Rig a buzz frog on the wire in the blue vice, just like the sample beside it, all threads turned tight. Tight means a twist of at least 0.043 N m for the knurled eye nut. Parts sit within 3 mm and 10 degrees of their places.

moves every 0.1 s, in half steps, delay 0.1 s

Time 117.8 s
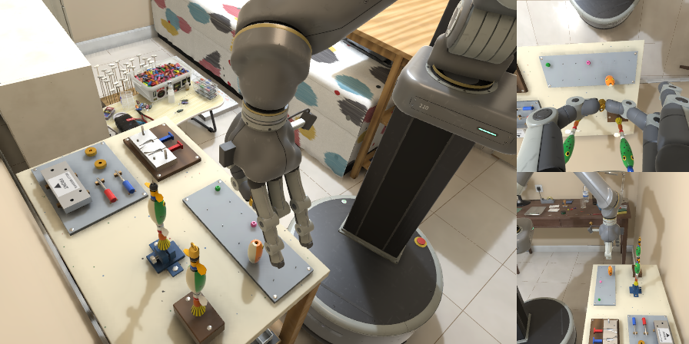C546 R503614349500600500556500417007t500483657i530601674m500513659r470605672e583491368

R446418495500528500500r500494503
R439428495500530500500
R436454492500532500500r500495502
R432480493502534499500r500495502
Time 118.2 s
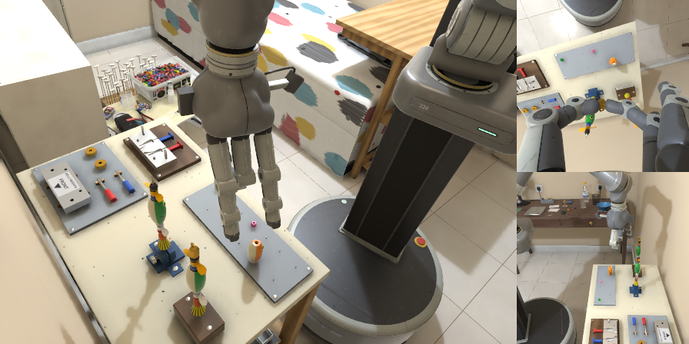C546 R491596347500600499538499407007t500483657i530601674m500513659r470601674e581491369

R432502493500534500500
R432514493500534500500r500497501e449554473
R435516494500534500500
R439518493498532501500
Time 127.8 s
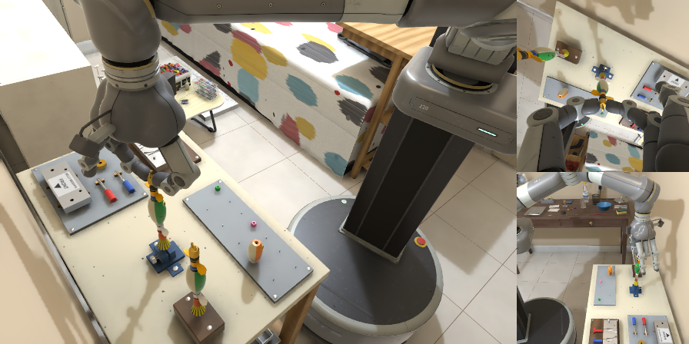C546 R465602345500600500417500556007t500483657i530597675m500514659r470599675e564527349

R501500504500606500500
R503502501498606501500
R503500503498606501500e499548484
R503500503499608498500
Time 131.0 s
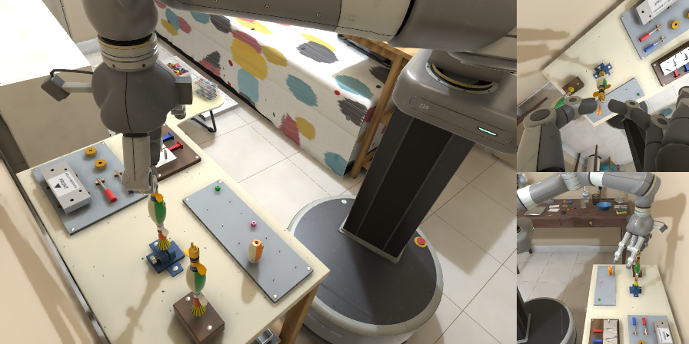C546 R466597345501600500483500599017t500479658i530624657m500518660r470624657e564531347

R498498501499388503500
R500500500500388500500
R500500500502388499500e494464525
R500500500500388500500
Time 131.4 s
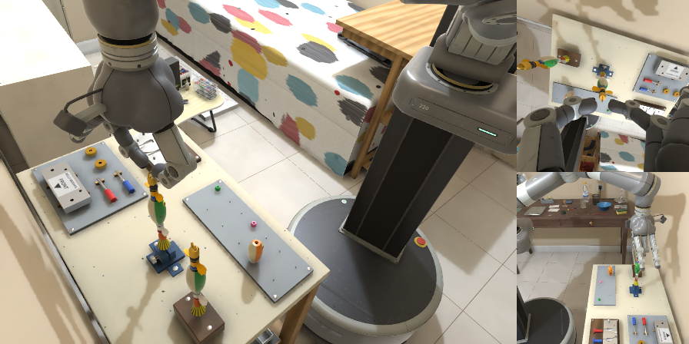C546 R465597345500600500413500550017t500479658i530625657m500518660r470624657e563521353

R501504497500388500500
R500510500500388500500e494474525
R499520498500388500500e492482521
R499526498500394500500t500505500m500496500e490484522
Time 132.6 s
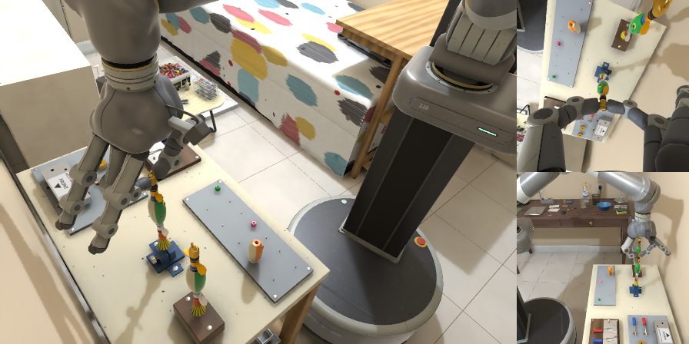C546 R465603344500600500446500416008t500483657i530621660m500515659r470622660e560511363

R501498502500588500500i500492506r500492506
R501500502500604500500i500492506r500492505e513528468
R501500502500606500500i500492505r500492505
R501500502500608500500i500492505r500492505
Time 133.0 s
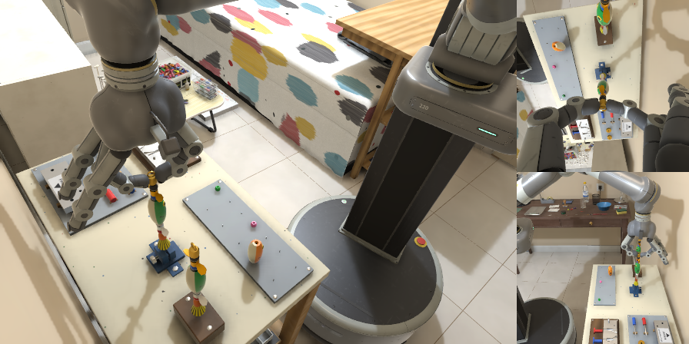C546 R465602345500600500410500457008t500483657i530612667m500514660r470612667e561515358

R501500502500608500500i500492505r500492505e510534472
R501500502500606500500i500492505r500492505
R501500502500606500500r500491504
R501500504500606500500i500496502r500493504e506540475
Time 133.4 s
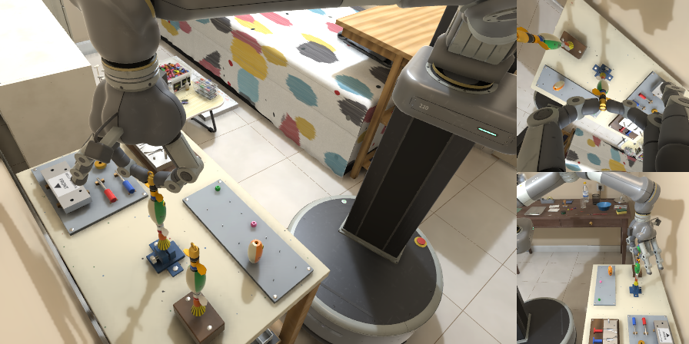C546 R465603345500600500407500538008t500483657i530603673m500514659r470602672e563522352

R501500504500606500500
R501500502500606500500
R501500502500606500500i500499500r500498501e502546480
R501500502500606500500
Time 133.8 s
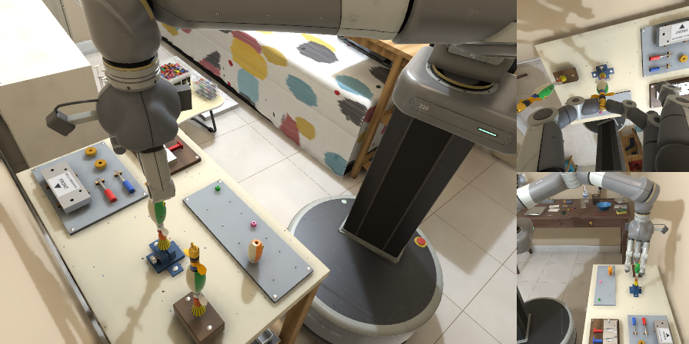C546 R465603345500600500465500594007t500483657i530599675m500514659r470596676e564531347

R503500501500606500500i500498501r500499500
R503500501500606500500i500497501e499546485
R501500502500606500500
R501500502500606500500e495550491
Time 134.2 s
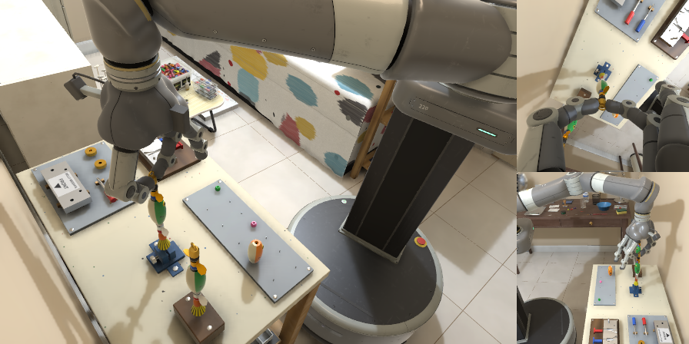C546 R466602345500600500545500589007t500482658i530597676m500513659r470594677e564542343

R503500501500606500500
R501500502500606500500
R501500502498608501500e491550499
R501500502498608501500
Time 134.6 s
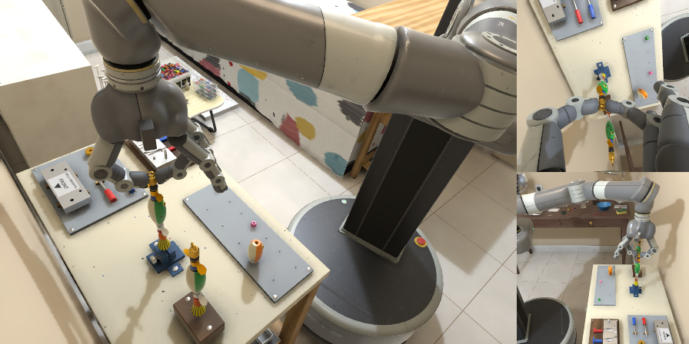C546 R466602344500600500596500527007t500482658i530595676m500513659r470595676e563552342

R501500502499606498500
R501500502499606498500e484546508
R501500502500600500500t500505497m500493496
R501500502500576500500t500502499m500497499
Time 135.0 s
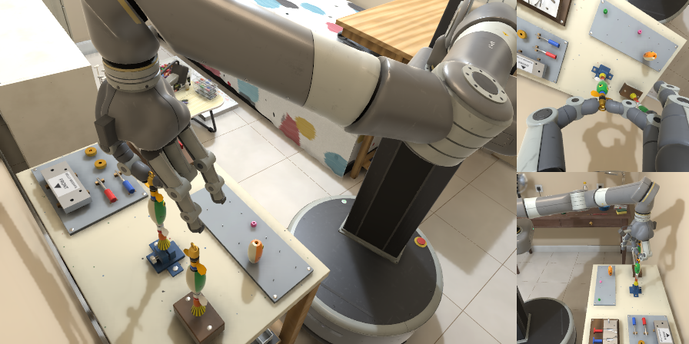C546 R466602344500600500585500447007t500482658i530595676m500513659r470595676e560563342

R501500502498544501500t500499500m500501500
R501496502500506500500t500498500m500502500
R503490501500472500500t500496500m500503500
R503482501500436500500
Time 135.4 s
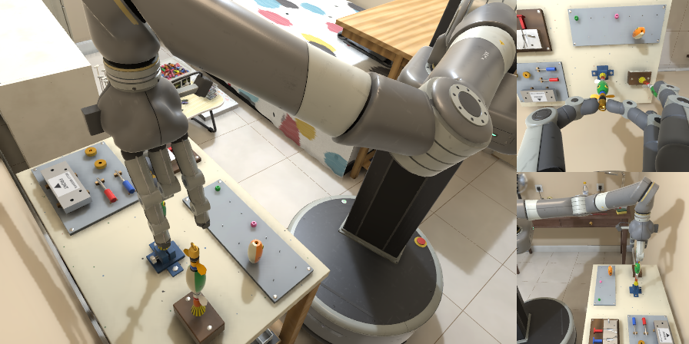C546 R465602344500600500561500421011t500481658i530595676m500515660r470595676e559567343

R501476502500406500500
R500476500500396500500t500499500i500511494m500502500r500511494e512440498
R501482502500396500500i500519489m500502500r500517491e513444500
R501490502500396500500i500520488r500520488e509450501
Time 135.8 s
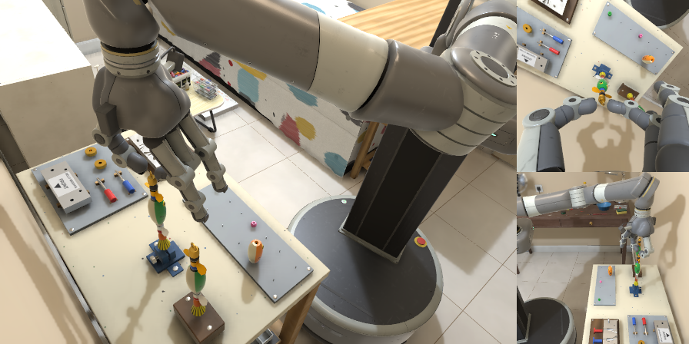C546 R466598345500600500596500472015t500478658i530596675m500517660r470596676e561555342

R501496502500396500500t500501500i500519487r500516489
R500500500500396500500i500513491m500501500r500514489
R500498500501394502500i500509493r500510492
R500498500501396502500r500507495e509456508
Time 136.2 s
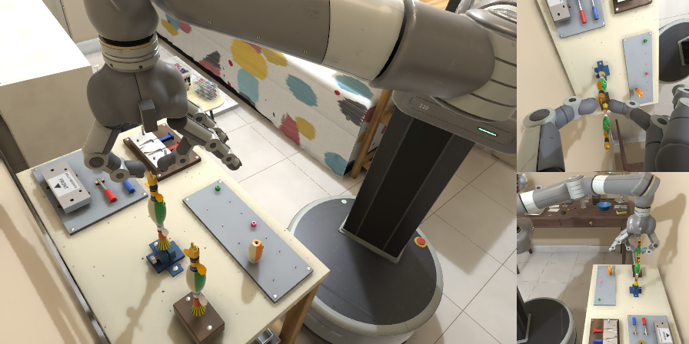C546 R466597345501600499586500551017t500479658i530620661m500519660r470617663e563544343

R500500500500396500500
R498500501500396500500i500501499r500501499
R499498503501396502500e505456515
R501498502501396502500
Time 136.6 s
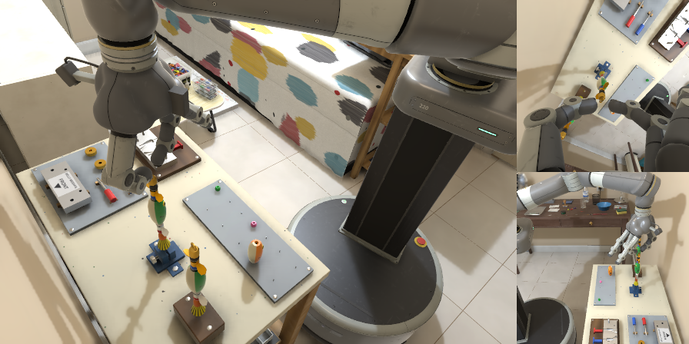C546 R465597345501600500521500598017t500479658i530624658m500519660r470624657e564533346

R500500500500396500500e500462519
R498498501500396500500
R498500501500396500500
R499498498500396500500e497466524
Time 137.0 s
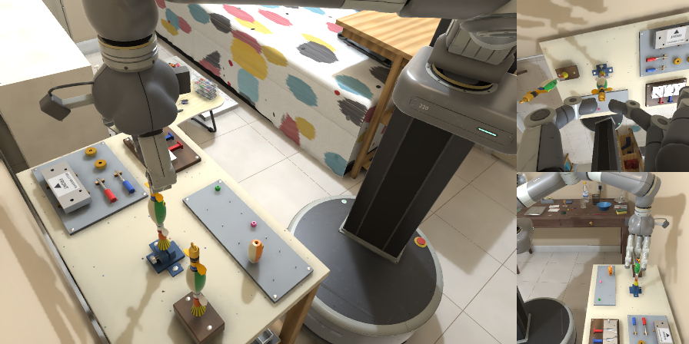C546 R465597345500600500443500582017t500479658i530624657m500519660r470624657e564524351

R500498500500396500500
R500500500500396500500
R500500500500396500500
R499506498500396500500e495476523
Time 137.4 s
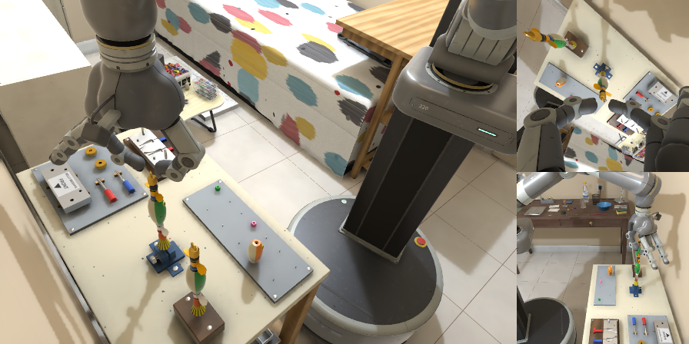C546 R465597345500600500401500515017t500479658i530624657m500519660r470624657e562516357

R499514498498396501500
R501522497500396500500
R501522502501402502500t500504500m500496500
R500518500500426500500t500505500m500495500e494494513
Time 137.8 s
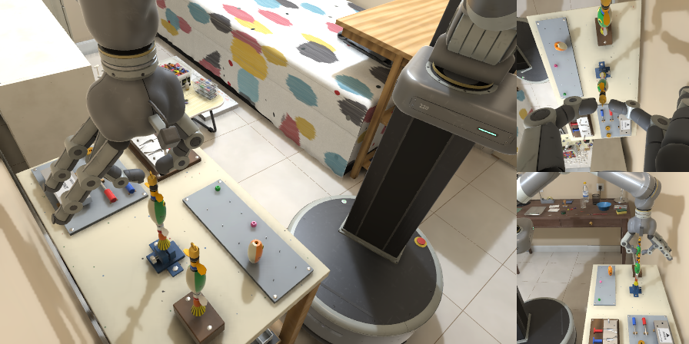C546 R465600345500600500421500439017t500479658i530624657m500519660r470624657e560511363

R500512500500454500500
R499506498500478500500t500504500m500501500
Rt500500499m500498499
Rt500502498i500495504m500493496r500495504
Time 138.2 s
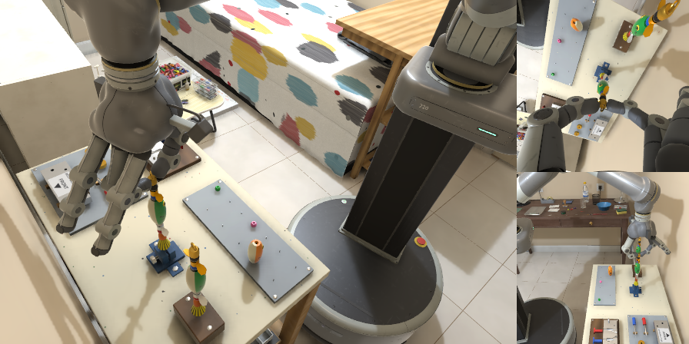C546 R465602345500600500452500412010t500483658i530624657m500516660r470624657e559509365

Rt500504497i500493506m500488494r500493506
R500500500500508500500t500505497i500493506r500492506
R501500502500548500500t500506497i500492506m500490495r500492506
R501500502500588500500i500492506r500492506
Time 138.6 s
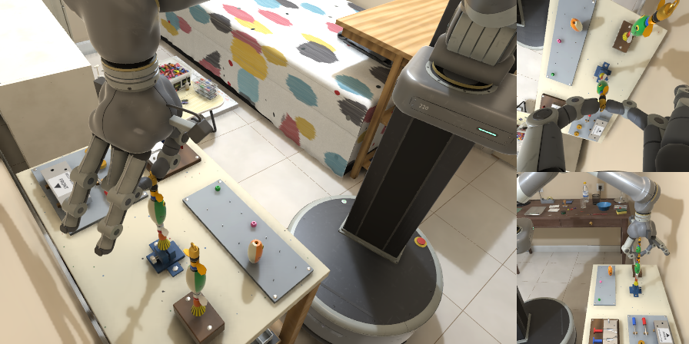C546 R465602344500600500450500414008t500483657i530619662m500514659r470619662e559510365

R501500502500606500500i500492506r500492505
R501500502500610500500i500492505r500492505e512530467
R501500502500608500500i500492505r500492505
R501500502500606500500i500492505r500492505
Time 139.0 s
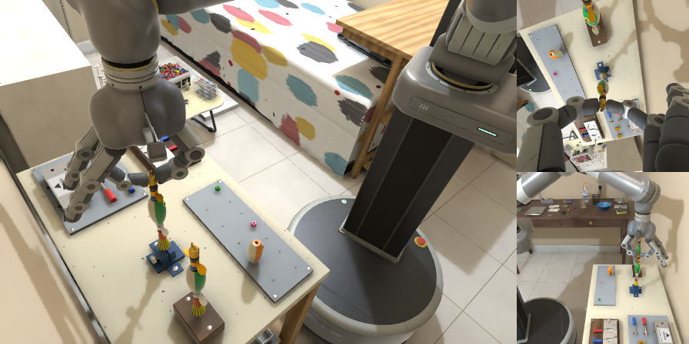C546 R465603345500600500404500472008t500483657i530610668m500514659r470609668e561514359

R501500504500608500500i500492505r500492504e509534470
R501500502500608500500i500493504r500492504
R501500502500608500500t500506497i500496502r500493504
R501500502500608500500e506540475
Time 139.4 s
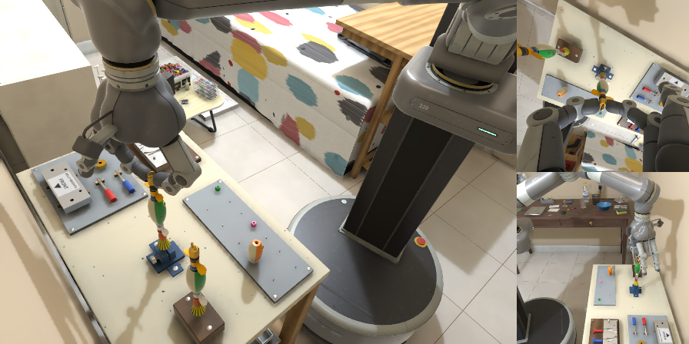C546 R465603345500600500415500552008t500483657i530601674m500514659r470600673e563522352

R501500502500606500500i500498501r500496502
R501502502500606500500
R501502502500608500500e501548479
R501500502500608500500
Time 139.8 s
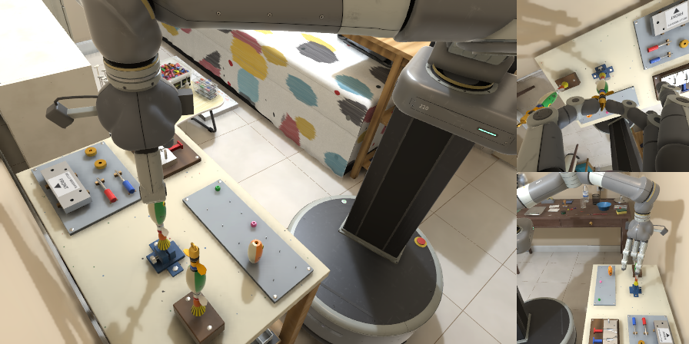C546 R466603345500600500482500598007t500483657i530598675m500513659r470594676e564530347

R501500502500608500500
R501500502500608500500e498548486
R501502502500608500500
R501502502500606500500
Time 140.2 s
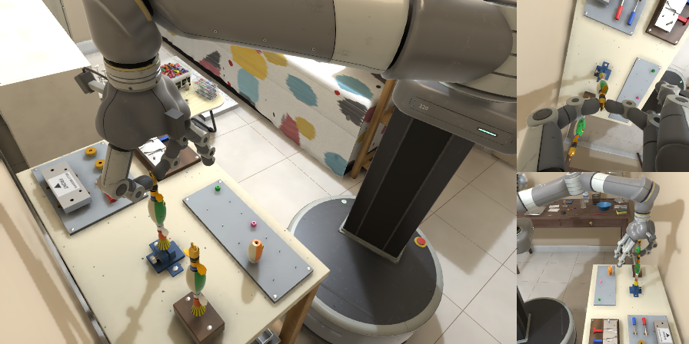C546 R466602345500600500561500579007t500483657i530597676m500513659r470594676e564541343

R501500504500606500500e494548494
R501500504500608500500
R501502502498608501500e487552498
R501502502498608501500
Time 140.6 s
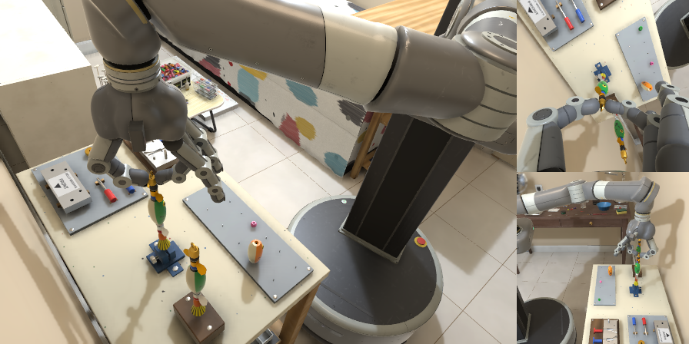C546 R466603344500600501600500508007t500483657i530597676m500513659r470594676e563552341

R501500502499608498500
R501500502499602498500t500505497m500493497
R501502502500576500500t500502499m500498499e489540506
R503500501500546500500t500499500m500501500
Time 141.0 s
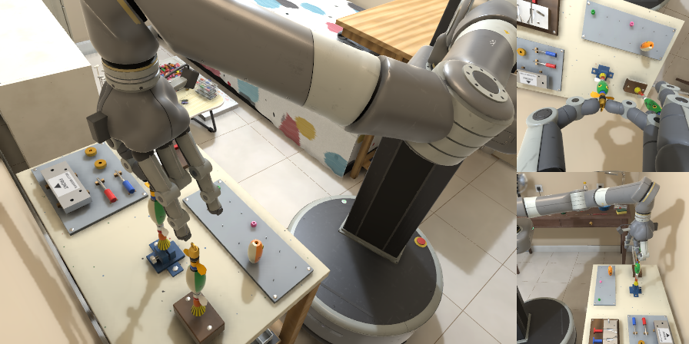C546 R465603344500600500574500432007t500483657i530597676m500513659r470594676e560562342

R503496501500506500500t500498500m500502500
R501492502498470501500t500497500m500503500
R501482502498432501500
R503474501500404500500
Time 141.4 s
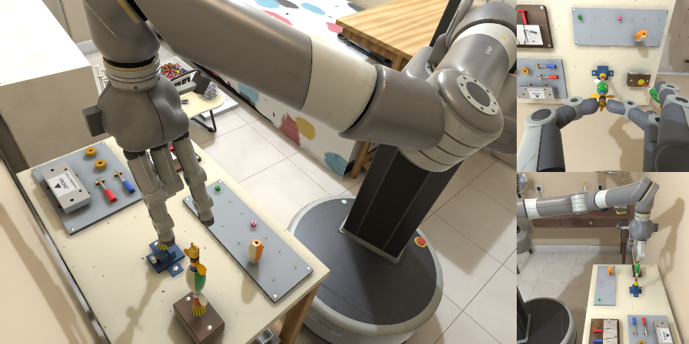C546 R466602344500600500567500426012t500481657i530597676m500516659r470594676e560563342

R503476501502392499500i500512493m500502500r500514493e513436500
R501482502502390499500i500519488r500520489e509444503
R498490501500390500500i500520487r500522487e510444505
R500496500500390500500t500500501i500515489m500501501r500517488e510448505
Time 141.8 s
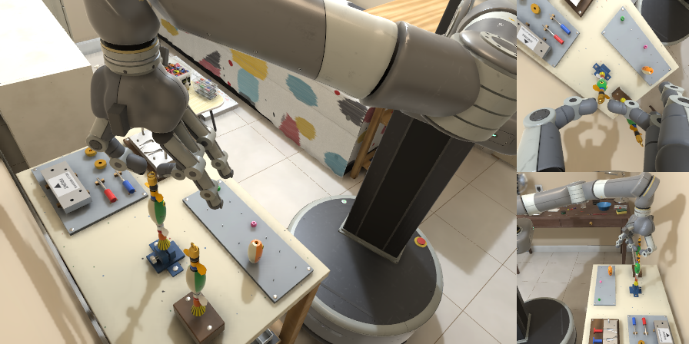C546 R466597345500600500600500496015t500479657i530606671m500518659r470604672e562550342

R501500502500390500500i500511492r500512491
R500500500500390500500t500500501i500507494r500508494
R501500502501390502500r500505496e506454511
R501498502501390502500i500502498
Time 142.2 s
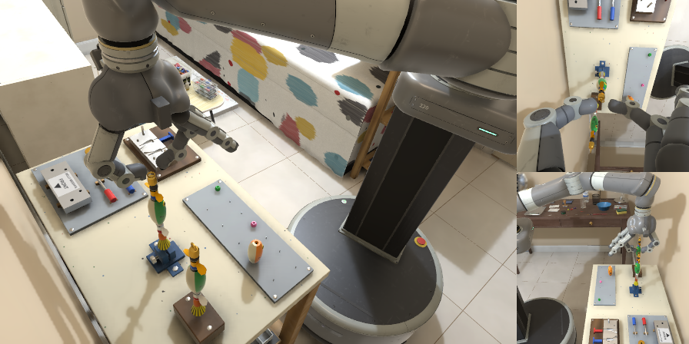C546 R466597345501600500568500573016t500479658i530622659m500519660r470623659e564538345

R500498500500390500500
R498498501500392500500e498458520
R498500501500392500500
R500500500500390500500r500501499
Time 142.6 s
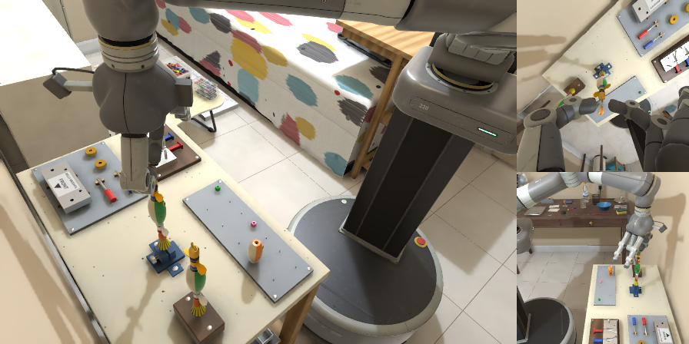C546 R465597345500600500489500599017t500479658i530624657m500519660r470624658e564528348

R500498500498390501500e497460524
R500498500498390501500
R499500498500390500500
R499500498501392502500r500502498
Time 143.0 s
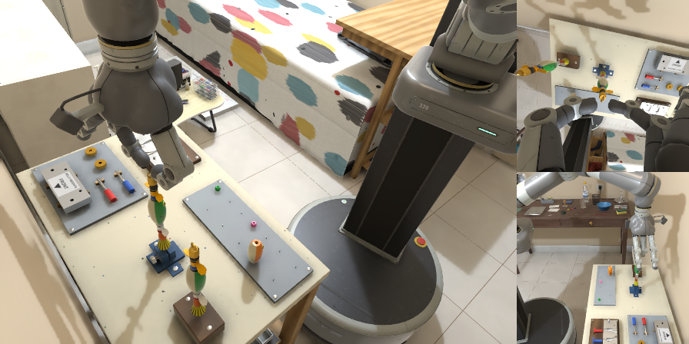C546 R465597345500600499418501557017t500479658i530624657m500519660r470623658e563518354

R498504501501392502500e494474525
R500512500500390500500
R500522500500390500500
R500524500500396500500t500504500m500496500r500502498
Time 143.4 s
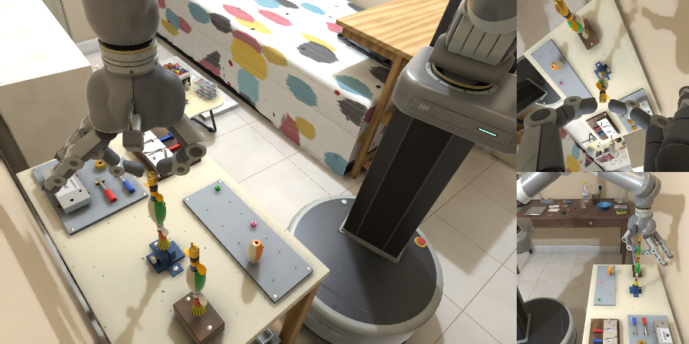C546 R465598345500600500403500475017t500479658i530624657m500519660r470623659e561512361

R502518499500424500500t500505500m500495500e492492513
R500512500500454500500t500505500m500495500
R500506500500478500500t500504500m500500499
R500502500t500500499m500497498r500502498
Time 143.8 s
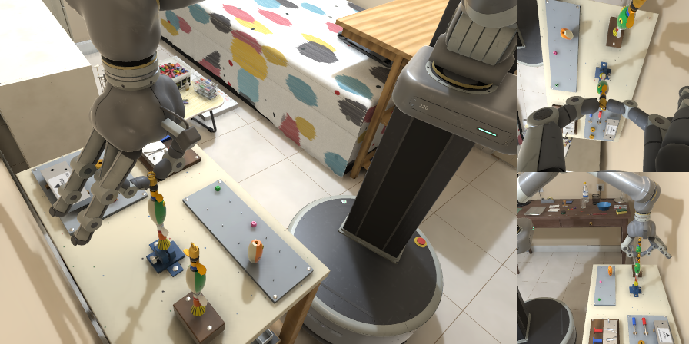C546 R465602344500600500434500424010t500482658i530624657m500516661r470622659e559509365

Rt500502497i500495504m500493496r500499500
Rt500505496i500493506m500488494r500496504
R500500500500508500500t500507496i500492506m500486493r500493505
R501500502500546500500t500511494i500492506m500481489r500494505
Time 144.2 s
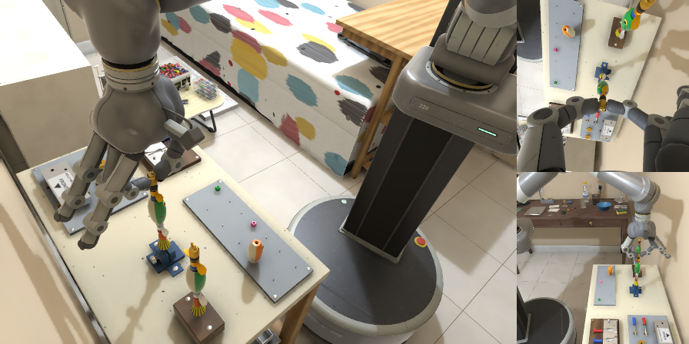C546 R465603344500600500436500423009t500483657i530621660m500514659r470619662e559509365

R501500502500584500500t500512493i500492506m500480488r500493505
R501500502500600500500t500512493i500492505m500479488r500492505e513524468
R501498502500606500500t500512493i500492505r500493505
R501498502500606500500i500492505r500493504
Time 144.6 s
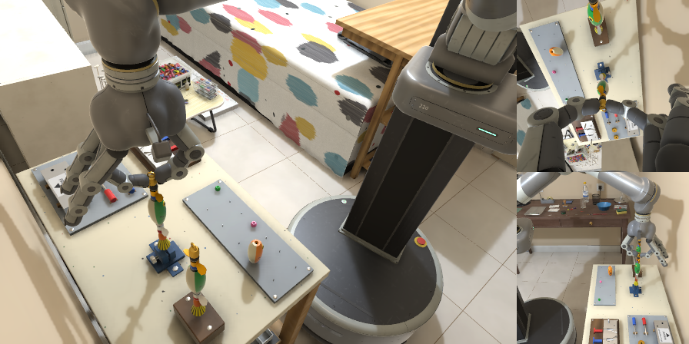C546 R465603345500600500406500466007t500484657i530612667m500514659r470611668e560513360

R501500504500604500500i500492505r500493504
R501500504500602500500i500492504r500497502e510534472
R501498504500604500500i500492504r500496502
R501500504500604500500i500492504r500497502
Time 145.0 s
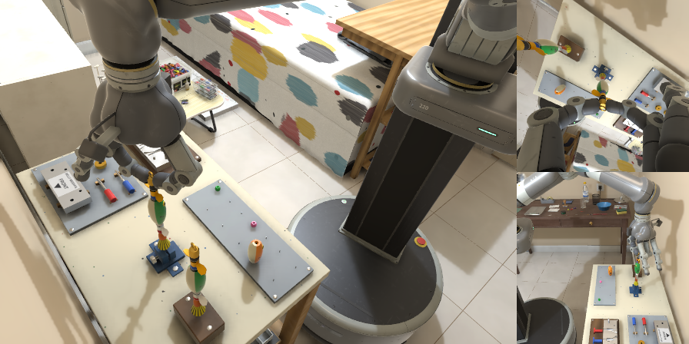C546 R465603345500600500411500545006t500484657i530602672m500513659r470603673e563519354

R501500504499604498500r500498501e504542473
R503500503499604498500r500498501
R503500503500604500500
R503500503500604500500
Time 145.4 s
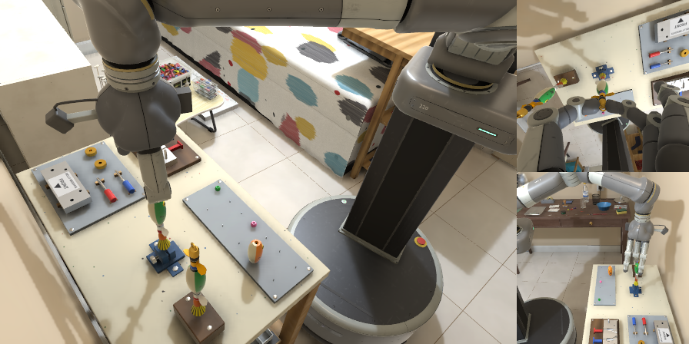C546 R465603345500600500471500596006t500484657i530595676m500513659r470601674e564528348

R503500503500604500500
R503500503500604500500e500550481
R503500501500604500500
R503500501500604500500
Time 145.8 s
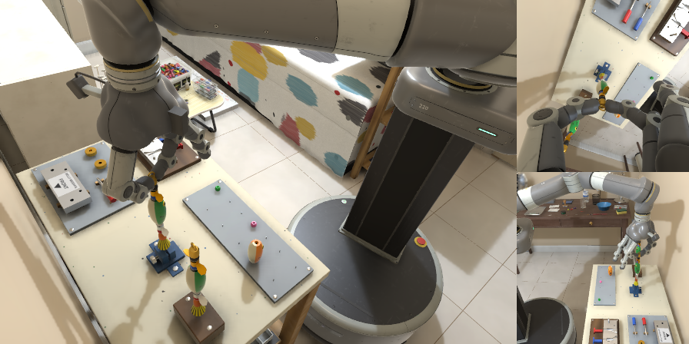C546 R466603345500600500549500587006t500483657i530594676m500512659r470599675e564538344

R503500501498604501500
R503500501498604501500e495548491
R503500501500604500500
R501500502500604500500
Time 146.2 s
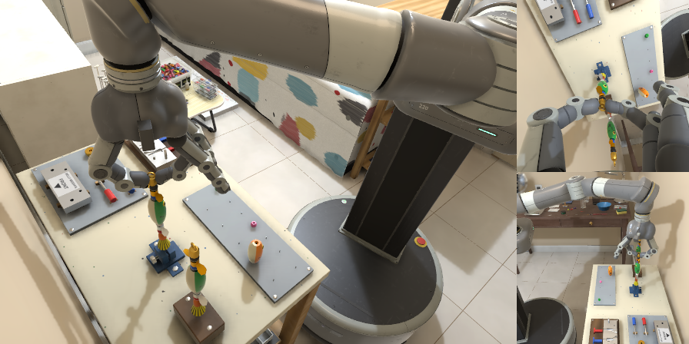C546 R466603344500600500597500524006t500483657i530594676m500512659r470599675e564548342

R501500502500604500500
R501500502500604500500e490548501
R501500502500598500500
R501500502498574501500e487538504
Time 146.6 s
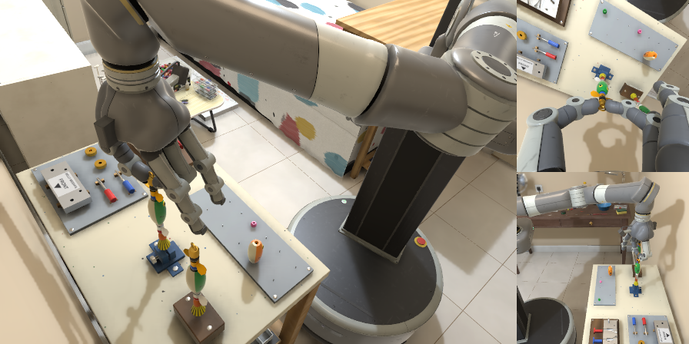C546 R466603344500600500585500447006t500483657i530594676m500513659r470599675e561558342

R500500500498546501500e489542506
R500500500500522500500
hold
hold
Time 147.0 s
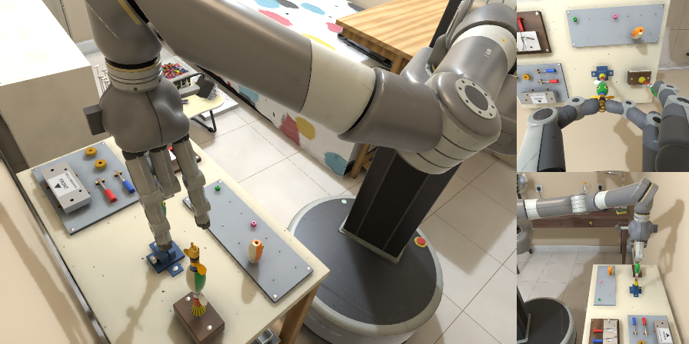C546 R466603345500600500557500418006t500483657i530594676m500513660r470599675e559566343

Rt500510495m500485491r500499500
R497500499t500503498m500494497r500499500
Rt500499500m500501500r500501500
Rt500498500m500502500r500501500
Rt500497500m500503500
Rt500497500
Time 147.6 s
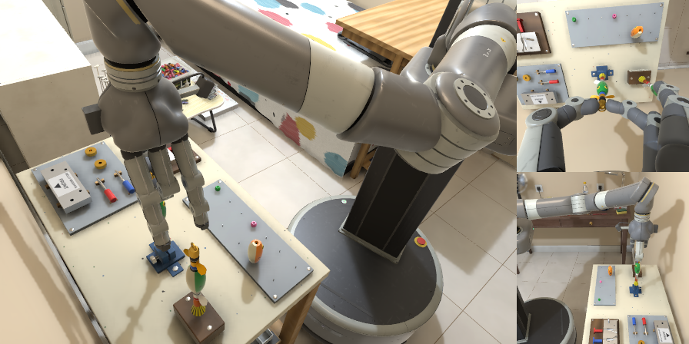C546 R466603344500600499557500418010t500482657i530594676m500515660r470600675e559565343

hold
hold
R501498502t500497500i500511494m500504500r500509494
R501482502t500488501i500517491m500513500r500513492
R503462501t500488502i500517491m500513500r500515491
